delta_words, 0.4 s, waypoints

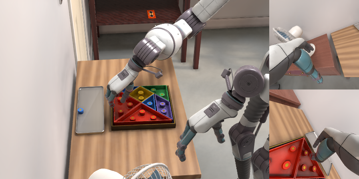R -85 1052 1299, -15 97 19, -84 -3 -54, 15, tips 22 33 153, 23 83 155, 8 54 92. L 189 885 875, 0 100 0, 91 0 40, 119, tips 21 13 152, 30 -130 154, 6 -130 154. Base. Camera 1132, -1 61 79, 100 1 0

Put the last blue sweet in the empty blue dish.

R left 79 away 10 tipnear 2 ccw 27 tipright 1 open 1t500500500i500500500m500500500 L right 0t500500500 B500500500
